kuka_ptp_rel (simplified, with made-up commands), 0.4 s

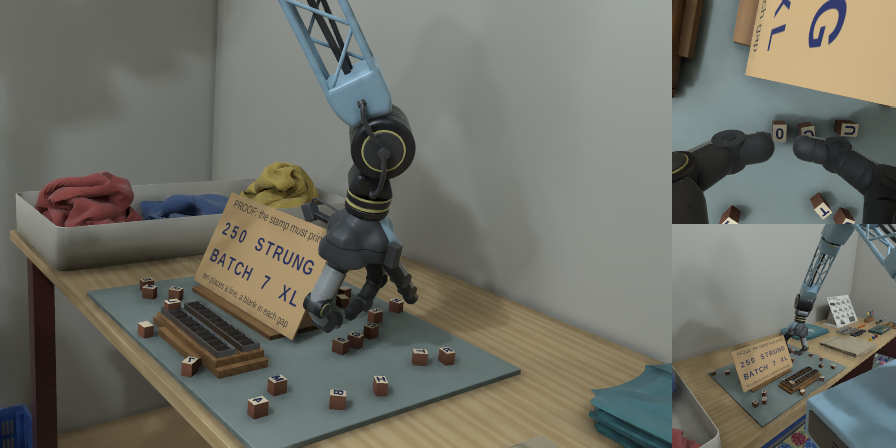R joints 23 47 13 103 9 36 -48, 705 -56 59, -1 22 -97, 89 44 9, 15, tips 0 -21 158, 30 125 157, 0 18 160, -30 125 157. Torso joints 515. Base. Camera 288 -922 443, 40 88 -25, 92 -39 8

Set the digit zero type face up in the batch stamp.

PTP_REL {A1 0.10, A2 2.02, A3 0.04, A4 -0.36, A5 -0.30, A6 -1.60, A7 -0.26}
